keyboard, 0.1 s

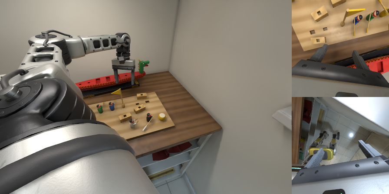R 318 76 -100, 0 100 0, 83 0 -56, 110. L -117 358 533, -3 97 -23, -99 0 15, 79. Base. Head 52 42. Camera 481, 0 66 75, 100 0 0

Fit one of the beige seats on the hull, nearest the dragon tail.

L> d22 f4 s2 k1 q4
